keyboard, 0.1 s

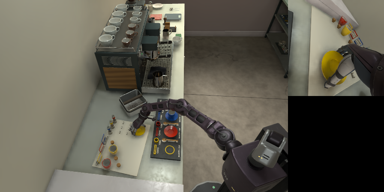R -129 1222 766, -2 100 -2, -79 -3 -61, 81, tips 9 -15 101, 18 89 103, 3 89 102, -11 86 102, -24 95 80. Base. Camera 1208, -6 74 67, 100 8 0

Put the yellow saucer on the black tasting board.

> d7 r9 s6 x4
